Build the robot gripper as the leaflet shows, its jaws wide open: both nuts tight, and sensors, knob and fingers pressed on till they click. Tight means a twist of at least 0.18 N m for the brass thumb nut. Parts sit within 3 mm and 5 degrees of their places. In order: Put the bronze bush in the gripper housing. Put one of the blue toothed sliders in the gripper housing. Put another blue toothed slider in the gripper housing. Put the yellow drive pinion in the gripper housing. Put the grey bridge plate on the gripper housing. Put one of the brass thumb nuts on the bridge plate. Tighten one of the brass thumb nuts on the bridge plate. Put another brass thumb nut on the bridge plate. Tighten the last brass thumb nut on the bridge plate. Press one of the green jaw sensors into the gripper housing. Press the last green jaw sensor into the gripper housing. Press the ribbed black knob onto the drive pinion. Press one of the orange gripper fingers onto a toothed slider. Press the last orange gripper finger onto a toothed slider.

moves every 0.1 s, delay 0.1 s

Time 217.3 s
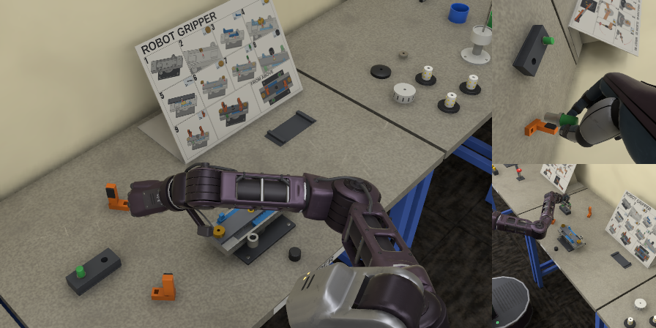C545 R457731457478570568405500469003t512529605i513551605m505538552r492535547l482535543e556708435

R551500527500496499500
R550499527500496499500
R550499528500496500500
R550499528500496500500
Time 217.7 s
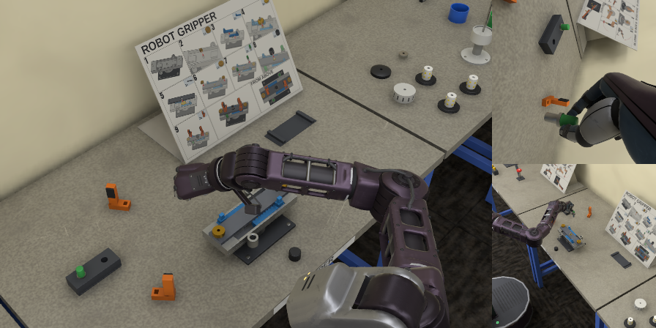C545 R477731468475570566407500464003t512529605i513551605m505538552r492535547l482535543e575704434

R551500528500496500500
R550500528500496500500
R547503526500497500500
R534514519500497500500
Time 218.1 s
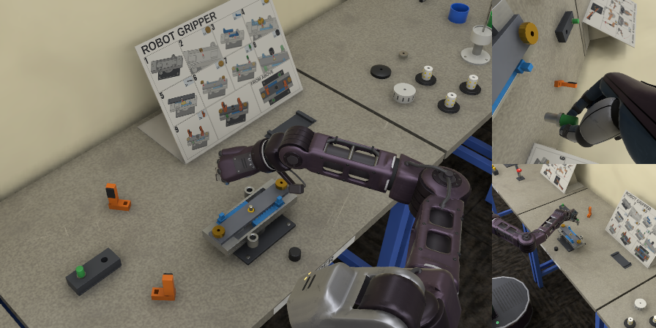C545 R494731478471570565409500460003t512529605i513551605m505538552r492535547l482535543e586700431

R520526511
R507528504
R502522500
R500513498
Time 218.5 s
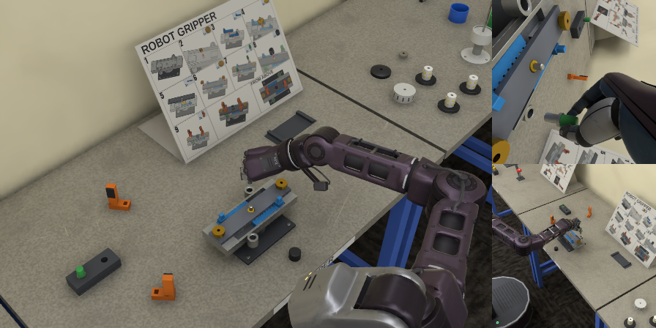C545 R504740484470570564410500457003t512529605i513551605m505538552r492535547l482535543e591701429

hold
hold
R499499499
hold
R499499499499500500500
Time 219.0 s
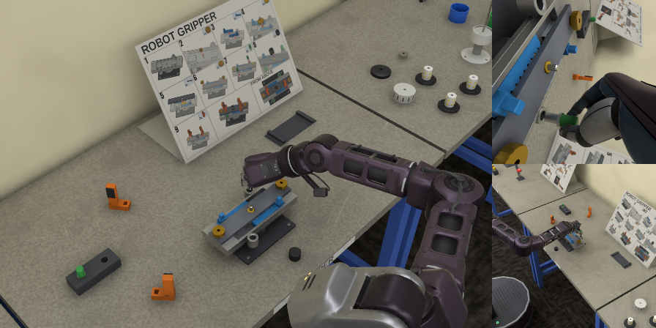C545 R504742484470570564410500457003t512529605i513551605m505538552r492535547l482535543e590702429

R499500499499500501500
R499501500498500501500
R499501500498500501500t502514496r499501500
R499501500499500501500
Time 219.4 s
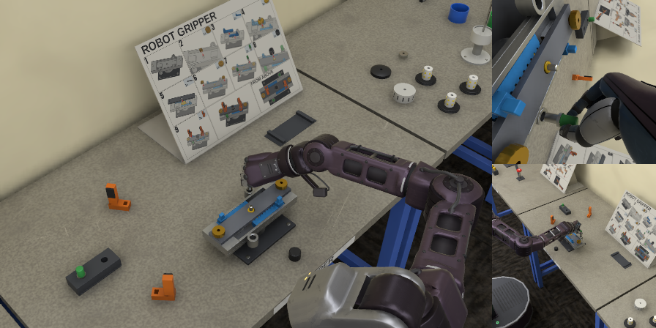C545 R504743484469572562410498457003t512529605i513551605m505538552r492535547l482535543e590702429

R500501499
R500503499
R500504499
R499506499
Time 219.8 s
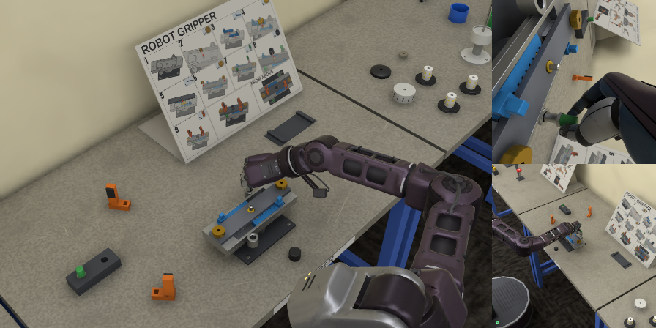C545 R504744484468571562410497457003t512529605i513551605m505538552r491536547l482535543e590703429

R499507499
R499507499
R500507499
R500505499
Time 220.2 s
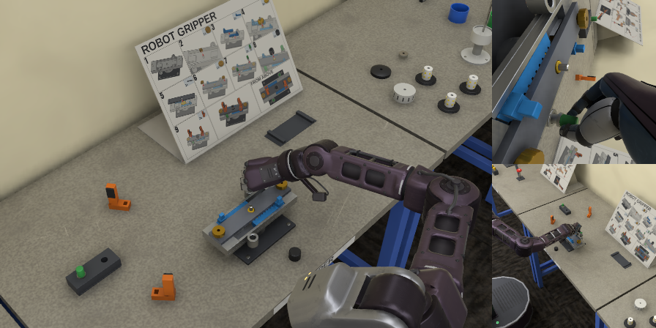C545 R504747485468571562410497457003t512529605i513551605m505538552r491536547l482535543e589704429

hold
R499500498
hold
hold
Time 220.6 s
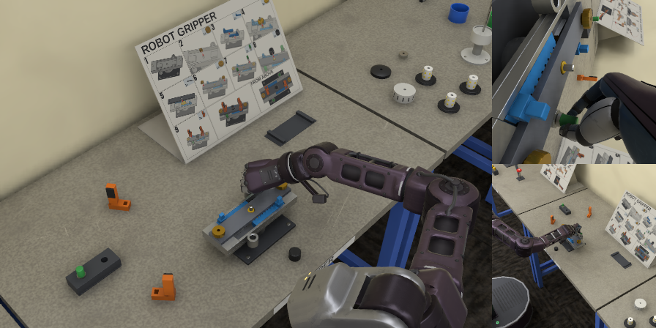C545 R504748484468571562410497457003t512529605i513551605m505538552r491536547l482535543e589704429

Rt503517493i503484494m500500501
R499500499t504528486i505474487r500500501l500500501
R499502499t506537478i508465478
R499504499r500500499
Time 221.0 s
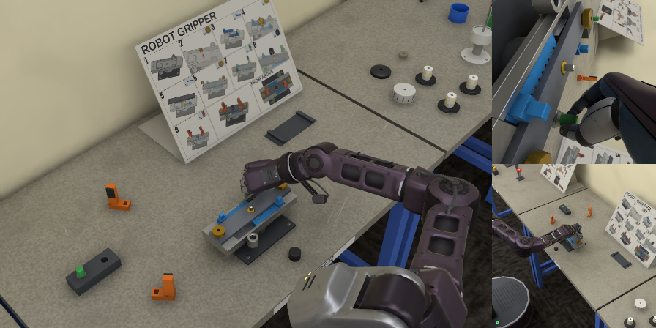C545 R504748485468571562410497457001t512530604i513551605m505538553r491536548l481535544e589705429

R499506498i508465477r500500499l500500499
R499508498
R499510499m500500499e498500501
R499511499
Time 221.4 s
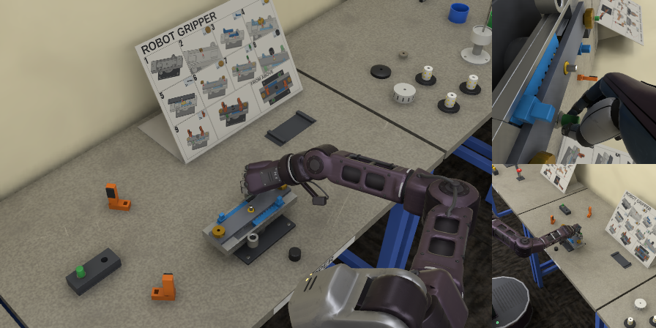C545 R504749484468571563410497457001t510531604i513550605m505538553r491536547l481535543e589705429

R499511499499500499500
hold
Rt510536478i508466478
R499509499t508536478i508465478
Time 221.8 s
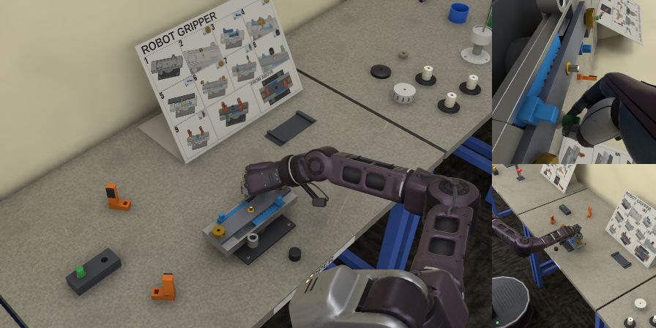C545 R504749484467570563409496458001t509530604i513550605m506538552r491536547l481535543e589704429

R499505499
R499501499
R499497499
R499495499
R499495499
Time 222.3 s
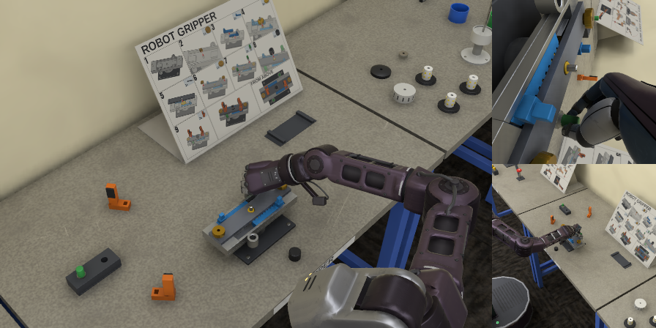C545 R504748485468572562410496458001t511530604i513550605m506538552r491536547l481535543e589704429

hold
hold
R499497498t502520492i503480492
R499499498t499500500i500499500
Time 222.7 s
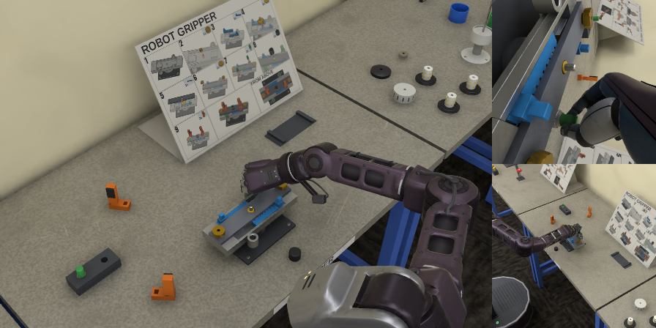C545 R504748485468572562410497457001t512530604i513550605m506538552r491536547l481535543e589704429

Rt499498500i499502500
R500500498t498497499i497504499
Rt499493499i498508499m500499502r500500501l500500501
R500498499t500493499m500499505r500499504l500500503
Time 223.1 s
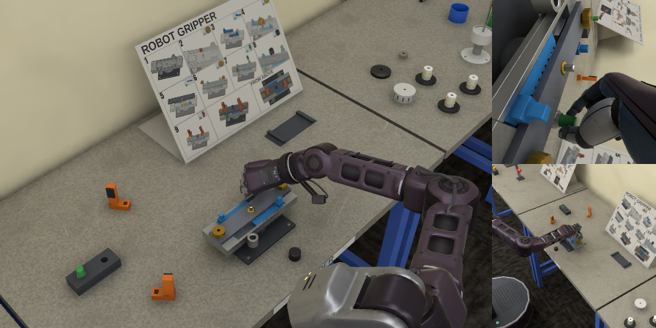C545 R504748485468571562410497457006t512526605i514552605m505538552r491536547l481535543e589704429

R500494499t501495500i499503500r500499503l501499503
R500488498t501499501m500500505r500499505l501498504
R500481498m500500505r500500503l501499503
R500476499m500500502r500501503l500500502
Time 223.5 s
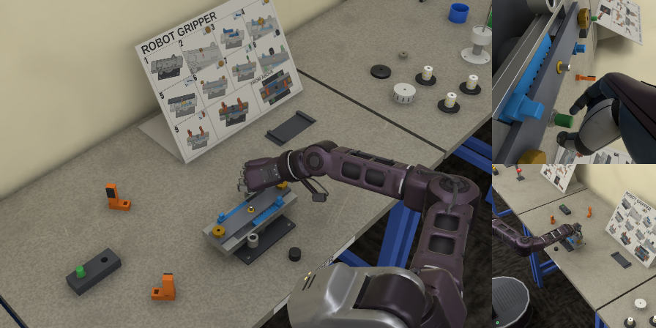C545 R504746484468572562410497457015t512520604i512558605m506537558r491535551l482534546e589703429

R500477499m500500502r500500502l500500501
R499482499m500500502l500500501
R499490499
Rr500499501
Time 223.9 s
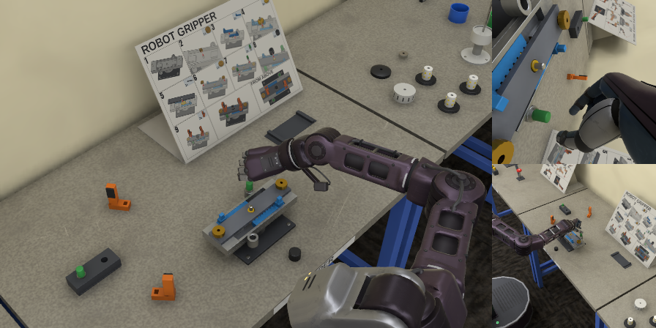C545 R504738484468571562410497457014t512521605i512558605m506537561r491535554l482533549e590700429

hold
Rl501500501
hold
R495500496t500499500i500501501
R488499490500499500500l500499500
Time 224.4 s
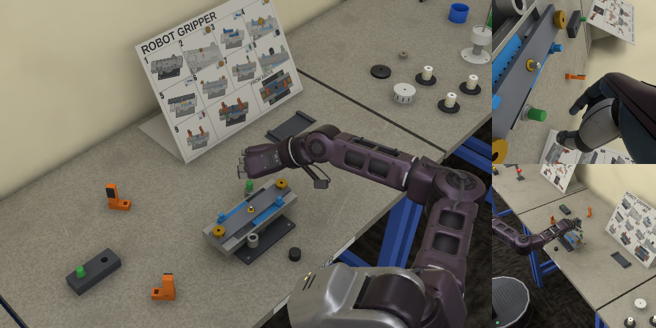C545 R503737484468572562410497458014t512521605i512558605m506537562r491534555l482534550e590700429

R477499482
R467498474500498500500
R459499469501498499500
R454498465501497499500
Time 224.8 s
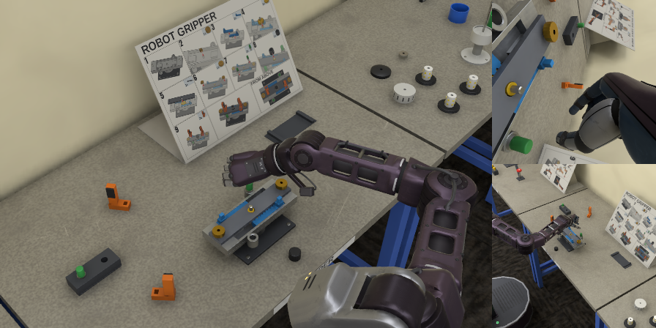C545 R492737476467572562410497456016t512520605i513559606m506537562r491534555l482533550e585702431

R452498463
R452498463500497500500e468507508
R452499463
R452498464501497500500
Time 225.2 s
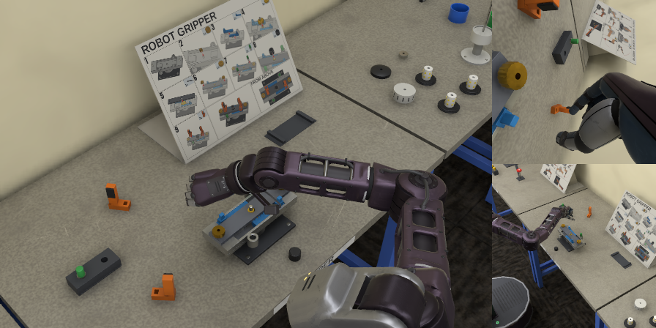C545 R473736462466572561412498452016t512520605i513559606m506537562r491534555l482533550e572705434

R452498463
R452499463501497500500
R453499463
R453499464501497500500
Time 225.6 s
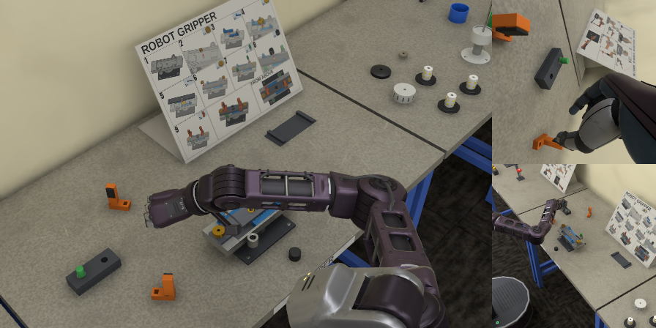C545 R457736450464571560413499450016t512520605i513559606m506537562r491534555l482533550e560709435

R453499463
R453499463500497500500
R454500463500497499500
R454501464
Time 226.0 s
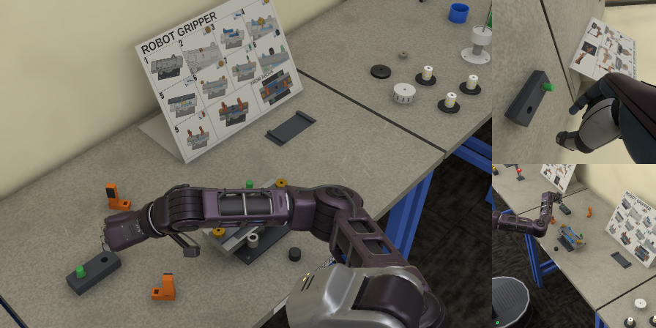C545 R438736436462571559415499447016t512520605i513559606m506537562r491534555l482533550e541712432

R461508471501498500500
R472521482
R485529493
R494527499
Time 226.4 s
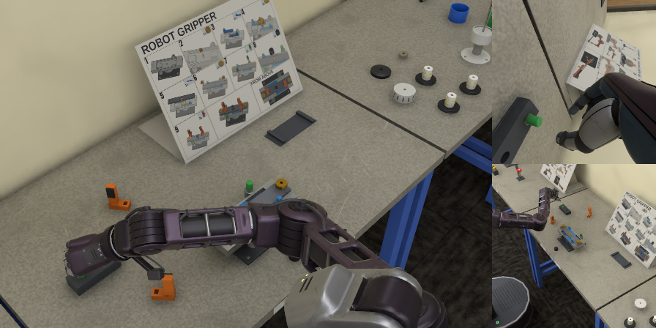C545 R424741427462571559416500445016t512520605i513559606m506537562r491534555l482533550e525715426

R498517500
R500508499
hold
hold
